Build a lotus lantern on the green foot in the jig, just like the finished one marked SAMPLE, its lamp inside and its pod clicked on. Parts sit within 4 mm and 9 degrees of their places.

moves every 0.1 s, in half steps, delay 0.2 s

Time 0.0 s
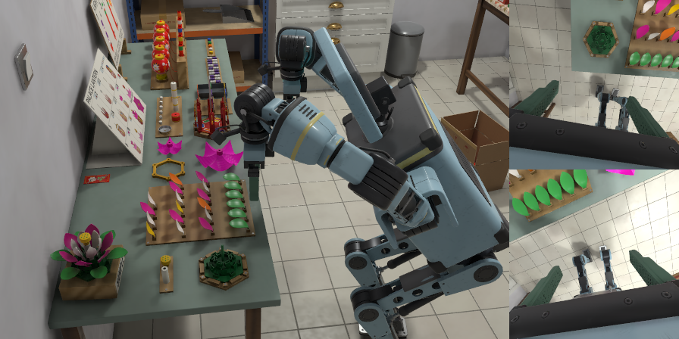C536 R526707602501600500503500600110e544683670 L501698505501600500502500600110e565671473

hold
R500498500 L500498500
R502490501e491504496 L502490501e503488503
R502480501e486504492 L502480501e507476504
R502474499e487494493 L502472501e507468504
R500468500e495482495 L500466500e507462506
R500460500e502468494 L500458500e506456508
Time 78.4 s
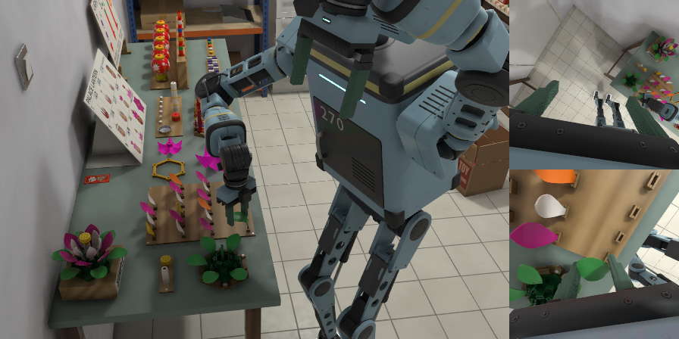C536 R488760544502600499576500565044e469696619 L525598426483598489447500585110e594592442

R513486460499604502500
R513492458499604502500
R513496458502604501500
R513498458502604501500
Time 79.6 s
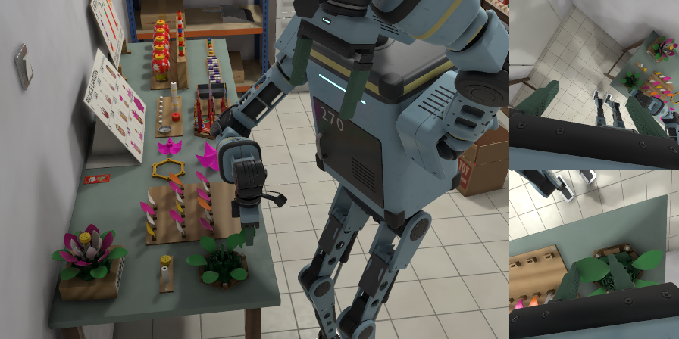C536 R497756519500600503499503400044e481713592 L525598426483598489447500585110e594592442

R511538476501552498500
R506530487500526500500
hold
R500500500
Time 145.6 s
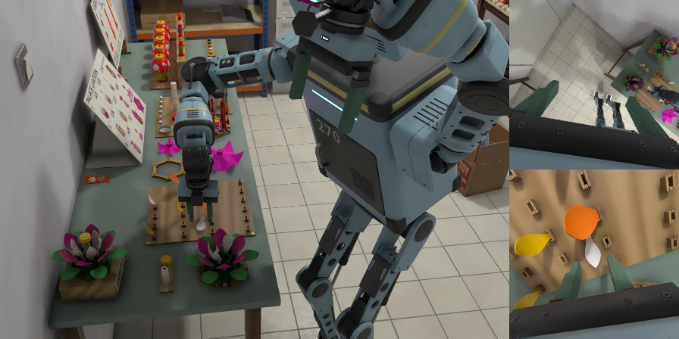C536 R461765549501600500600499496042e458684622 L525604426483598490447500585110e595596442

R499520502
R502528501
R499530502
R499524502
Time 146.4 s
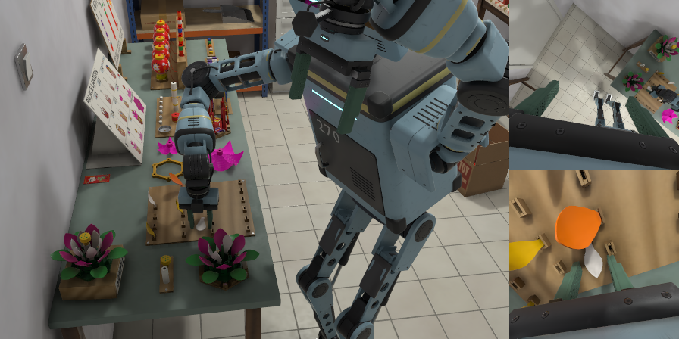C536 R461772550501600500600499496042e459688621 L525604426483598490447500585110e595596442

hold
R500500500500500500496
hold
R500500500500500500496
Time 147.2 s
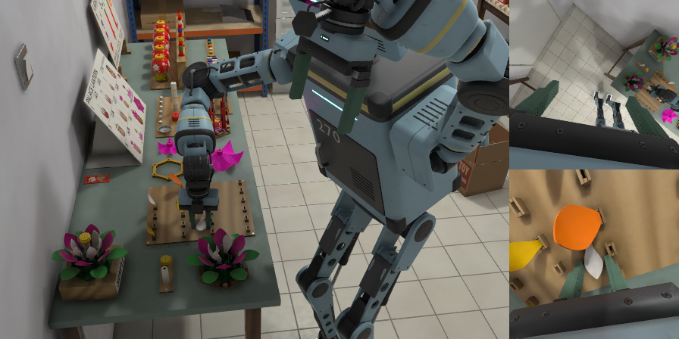C536 R461773550501600500600499496034e459688621 L525604426483598490447500585110e595596442

hold
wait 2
R500498500500500500496
R499494498
R495488497
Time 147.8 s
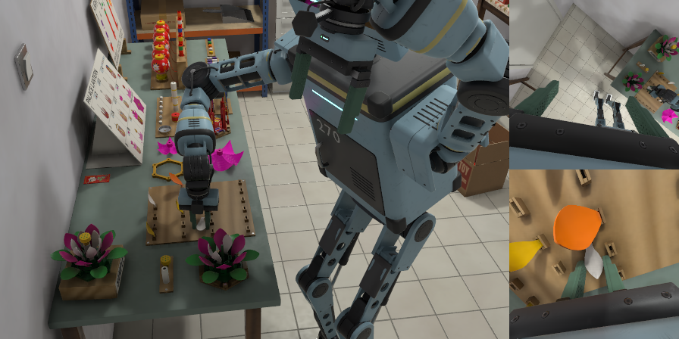C536 R461773550501600500600499496029e459688621 L525604426483598490447500585110e595596442

R493482496
R492482498
R496490499
hold
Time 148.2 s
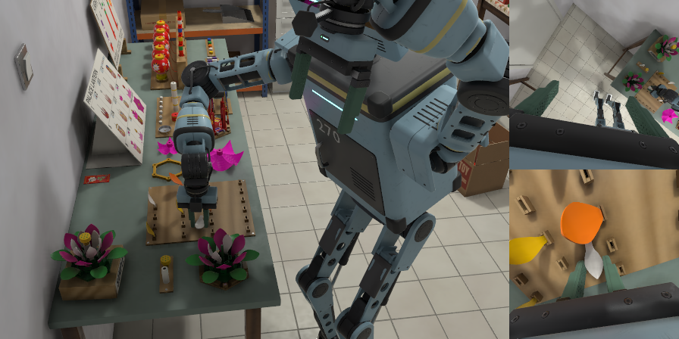C536 R460770549501600500600499496029e459687621 L525604426483598490447500585110e595596442

hold
R489468493
R482434489
R494412500500508500500
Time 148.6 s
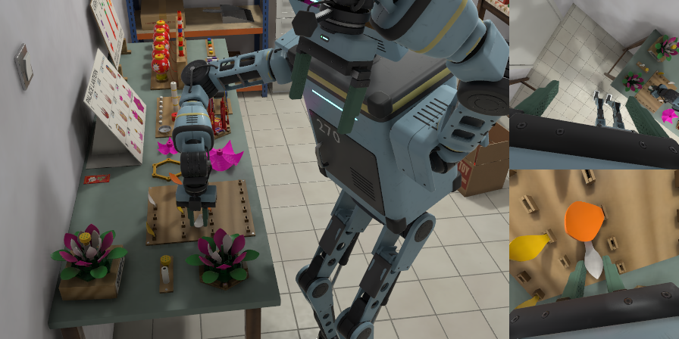C536 R459769549501600500600499496029e459687621 L525604426483598490447500585110e595596442

R520420520502518499500e499460529
R557462542502528499500
R587514560503532497500
R591560561503534497500
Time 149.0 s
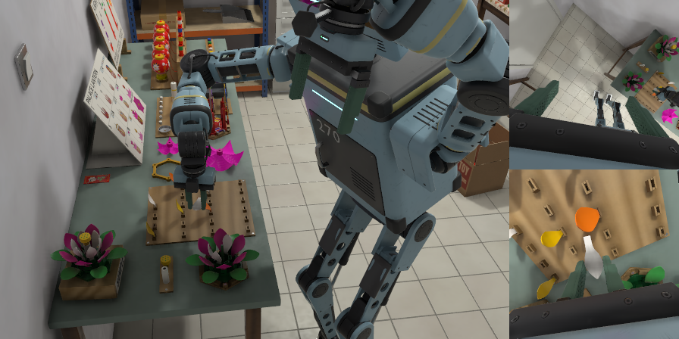C536 R460752550500600500599500487029e458679624 L525604426483598490447500585110e595596442

R572578548502532499500
R544578528501522498500
R518562511501510498500
R506536502
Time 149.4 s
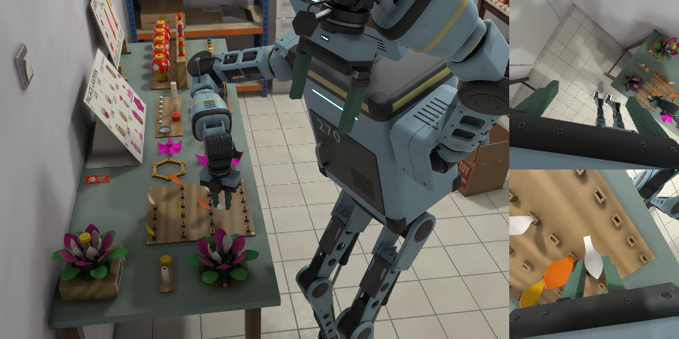C536 R477764562502600502593498464029e462684633 L525604426483598490447500585110e595596442

hold
hold
hold
R499504502e496496499
R500510500499500502500
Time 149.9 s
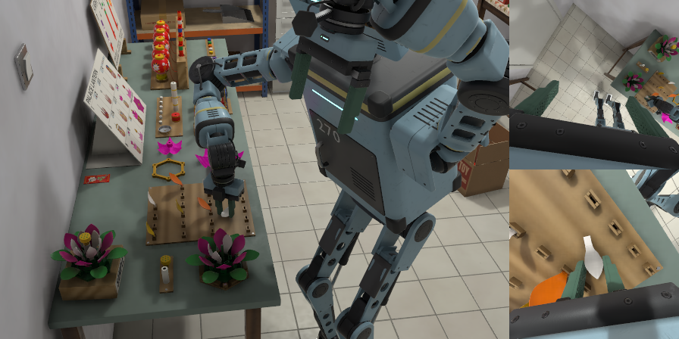C536 R479771563503600502592498462029e464689632 L525604426483598490447500585110e595596442

R498510499
R500506500500500500510
hold
hold
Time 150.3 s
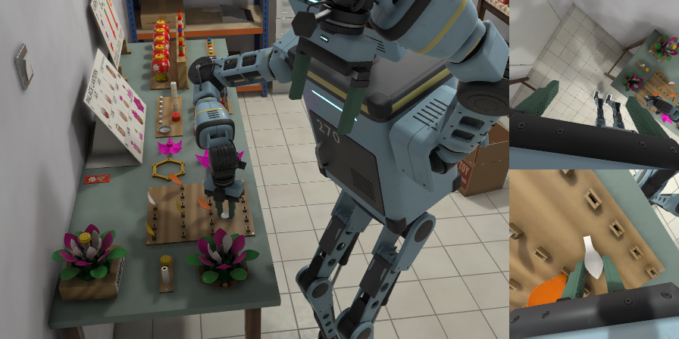C536 R478772563502600502592499462029e463689632 L525604426483598490447500585110e595596442

hold
R500498500
R500488500
R498476499
R499464498
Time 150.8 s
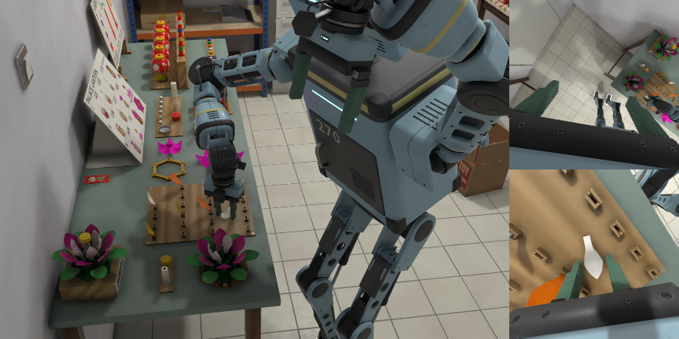C536 R479773563502600502592498462039e463689632 L525604426483598490447500585110e595596442

R500456500
R500448500
R498444499
R500464500
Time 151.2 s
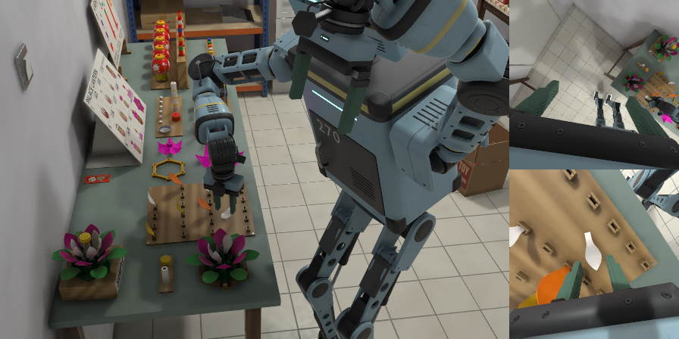C536 R478765563502600502592498462039e463686633 L525604426483598490447500585110e595596442

R500488500
hold
hold
R499514498521500491503
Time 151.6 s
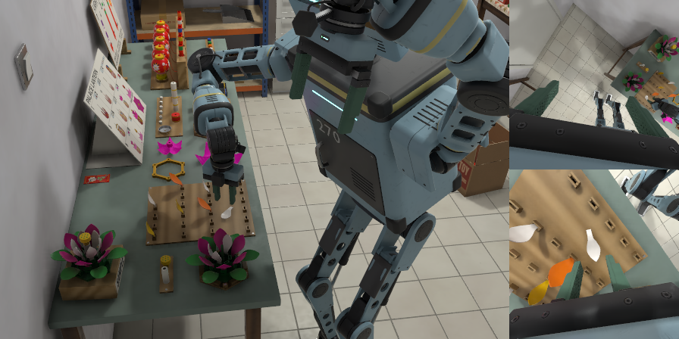C536 R478758563502600502592498462039e463683635 L525604426483598490447500585110e595596442

R497526495544500483500e471516407
R499530496548500482500
R500528500539500485500
R503518503523498492500
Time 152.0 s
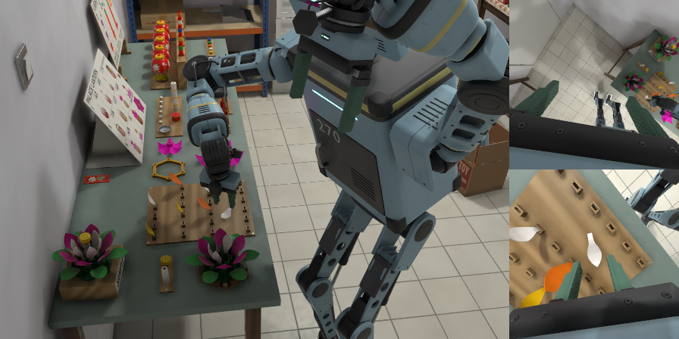C536 R478761562510597521592499462042e460685625 L525604426483598489447500585110e595596442

R501506502
hold
hold
R501508502500502500500
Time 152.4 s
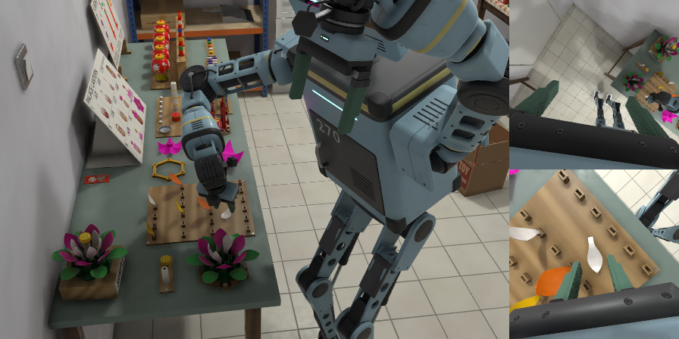C536 R478764562515592535593499462042e458688614 L525604426483598490447500585110e595596442

R502518507
R503526511
R505528512
R504524509
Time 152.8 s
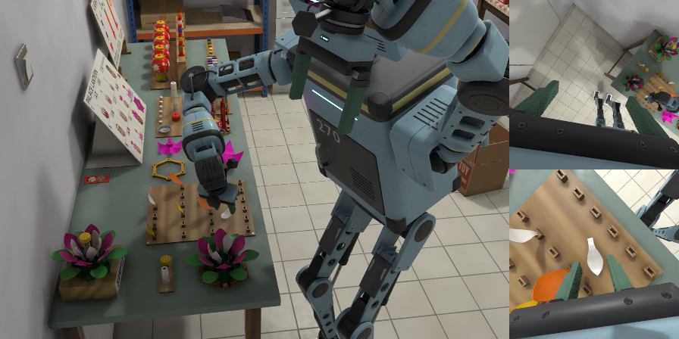C536 R479767563515592535592499461042e458689615 L525604426483598490447500585110e595596442

R502518507
R501510504
R501506502
hold
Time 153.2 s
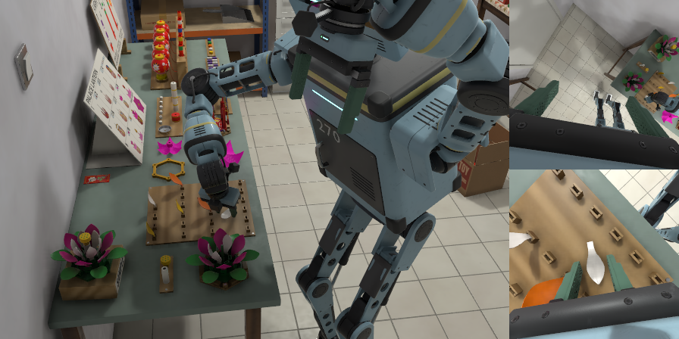C536 R479772565515592535592499461042e459691616 L525604426483598490447500585110e595596442

hold
R500500500500500500496
hold
R500500500500500500496
hold
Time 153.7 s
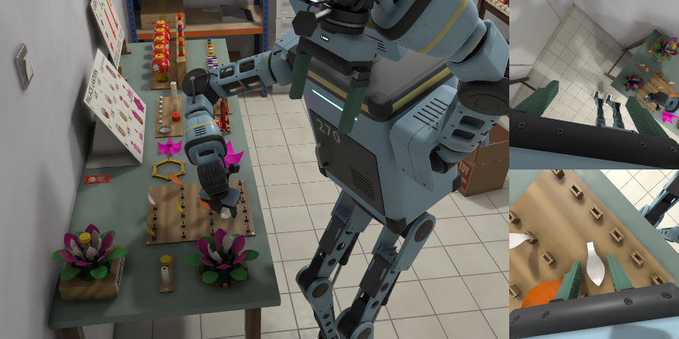C536 R479772565515592535592500461038e459691616 L525604426483598490447500585110e595596442

R500500500500500500496
hold
R500500500500500500496
hold
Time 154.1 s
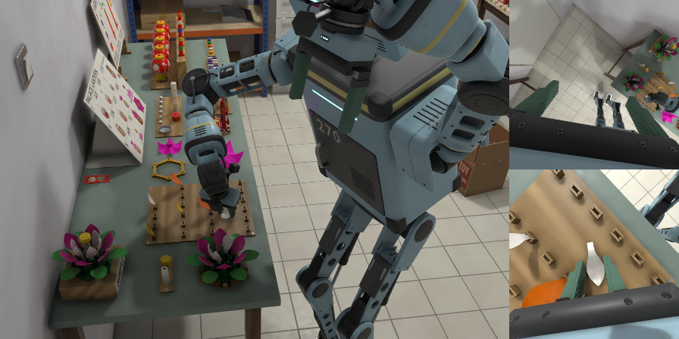C536 R479772565515592535592500461030e459691616 L525604426483598490447500585110e595596442

hold
R500494500
R500488500500500500496
R500482500
R500480500
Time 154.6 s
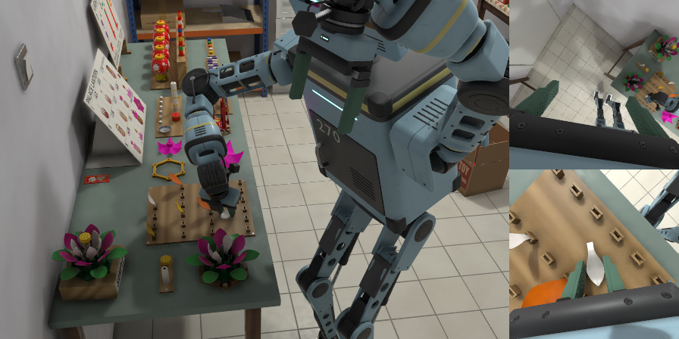C536 R480772565515592535592500461029e459691616 L525604426483598490447500585110e595596442

hold
R500496500
hold
hold
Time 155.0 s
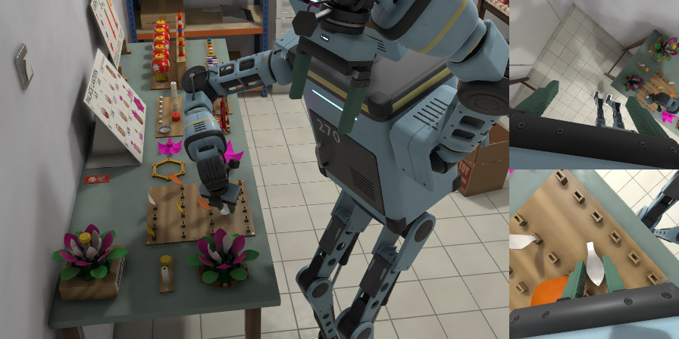C536 R479768565515593535592500462029e459689617 L525604426483598490447500585110e595596442

R495486480481518509500
R489474462459538522500
R484474452445552535500
R480478449440560546500
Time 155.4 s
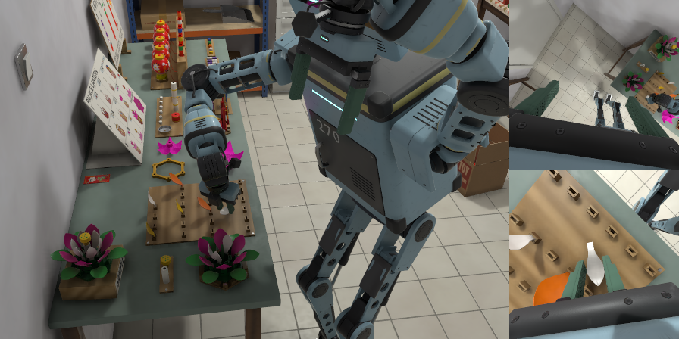C536 R479766562513596525588500453029e459689619 L525604425483598490447500585110e595596442

R476480450444560554500
R475480454452558556500
R480484466466544543500e509532490
R489490480482526528500
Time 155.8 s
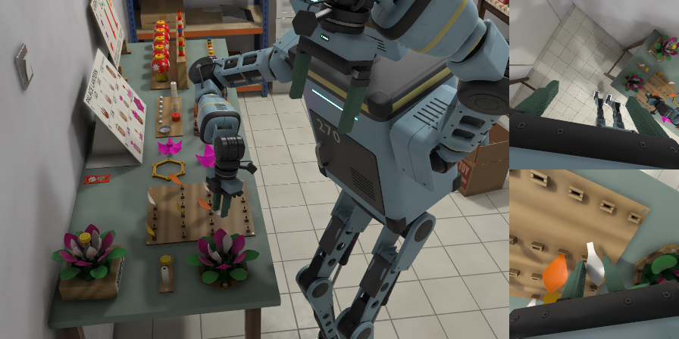C536 R474762552480597486561501420029e463689632 L525604426483598490447500585110e595596442

R492496490492514516500
R496498493494512513500
R495496495494512513500
R496496493494510513500
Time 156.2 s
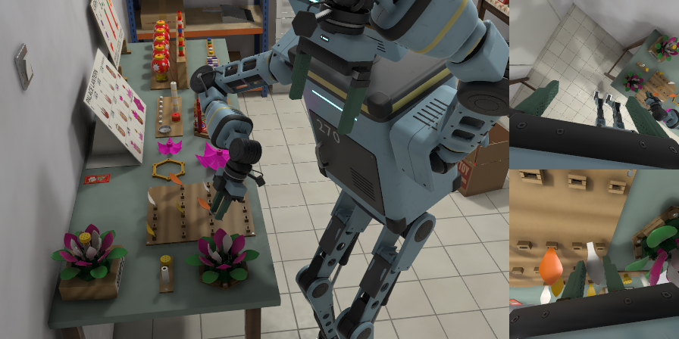C536 R471759548457588480543500410029e465695629 L525604426483598490447500585110e595596442

R499498487494510513500e478482457
R498498491494512513500e452440429
R493496494496512514500e451428419
R490498497497512512500e465440422
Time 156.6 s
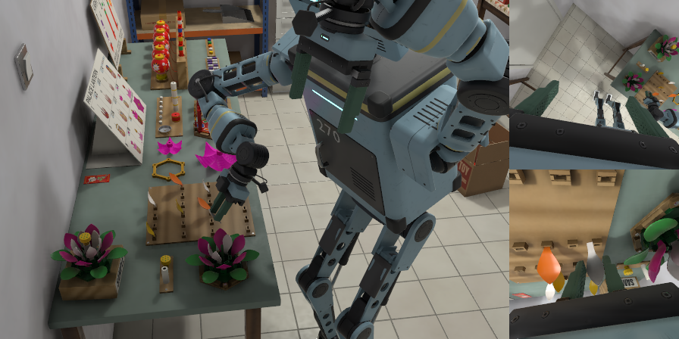C536 R471759546448583479537499407029e463696624 L525604426483598489447500585110e595596442

R491496496497512512500e478456428
R493498494496514514500e486470426
R490508489494522523500e497492400
R488516484494526531500e509518397
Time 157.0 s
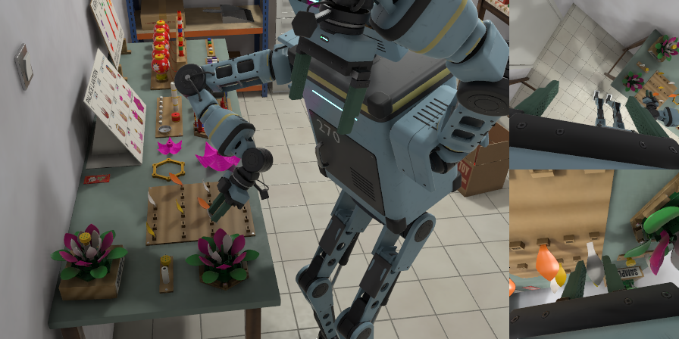C536 R469758545438576482527500404029e455681604 L525604426483598490447500585110e595596442

R493512488496516522500e511522437
hold
hold
hold
